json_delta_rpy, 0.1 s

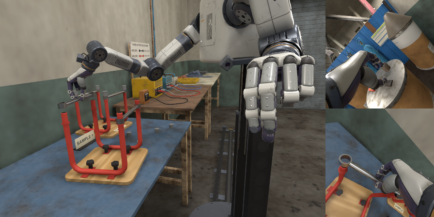R 691 -86 1042, 0 1 -100, 94 -34 0, 10, tips 15 35 125, 24 60 126, 6 61 125, -10 43 56, -22 42 51. L 288 604 1104, 28 49 -82, -61 -57 -55, 40, tips 15 -19 124, 23 -74 126, 6 -75 125, -10 -40 66, -21 -39 60. Base. Camera 462 830 1201, -15 -96 -25, -98 17 -4

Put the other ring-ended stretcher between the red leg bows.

{"right": {"position": {"x": 0.7, "y": -0.8, "z": -4.9}, "rotation": {"roll": 0.5, "pitch": 0.0, "yaw": 0.5}, "grip": 0.00}}
